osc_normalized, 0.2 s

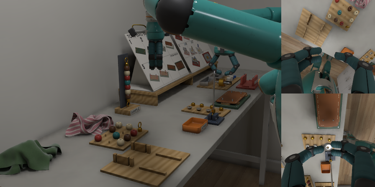R 399 -334 157, 0 1 -100, -100 1 0, 15, tips 0 -18 130, 12 14 130, -12 14 131. L 486 153 272, 0 0 -100, 42 -91 0, 29, tips 0 24 130, 12 -22 130, -12 -22 130. Base. Camera 25 1099 484, 46 -84 -27, -88 -47 -3

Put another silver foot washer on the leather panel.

[0.000, 0.000, 0.000, 0.000, 0.000, 0.000, 1.00, 0.000, 0.000, 0.000, 0.000, 0.000, 0.000, 0.000, 0.000, 0.000, 0.000, 0.000, 0.000, 0.000, 0.000, 0.000, 0.54, 0.000, 0.000, 0.000, 0.000, 0.000, 0.000, 0.000, 0.000, 0.000, -0.028, -0.171, 0.015]
